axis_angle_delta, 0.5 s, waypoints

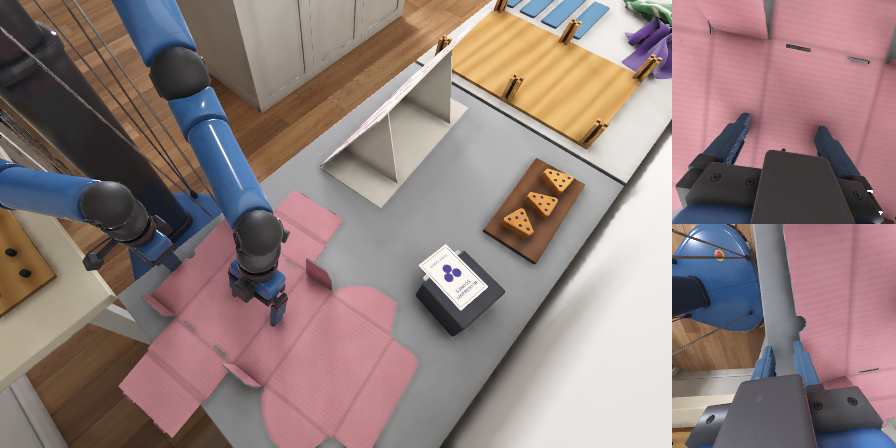R 347 -121 26, 2 0 -100, 100 0 2, 29. L 565 -81 18, 0 -31 -95, -100 0 0, 94. Base. Camera 814 -146 748, -27 38 -89, 81 59 0

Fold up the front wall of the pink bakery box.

right position: 1.2 0.0 1.7; rotation: -0.01 -1.00 0.01 12.1; gripper: 3.0
left position: -0.4 0.0 -1.0; rotation: 0.47 0.80 -0.38 0.2; gripper: 9.4
base: 0.0 0.0 0.0
